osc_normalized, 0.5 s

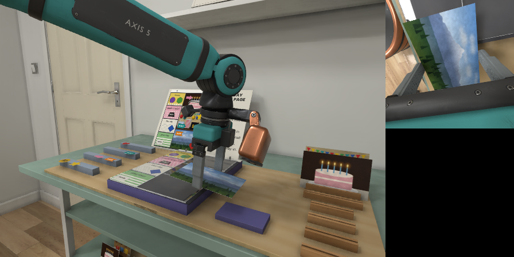R 488 -369 85, 3 10 -99, 97 -25 0, 101. Camera -8 -464 288, 95 26 -19, 26 -97 0

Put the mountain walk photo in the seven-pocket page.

[0.071, 0.291, -0.172, -0.103, 0.032, -0.026, -0.79]
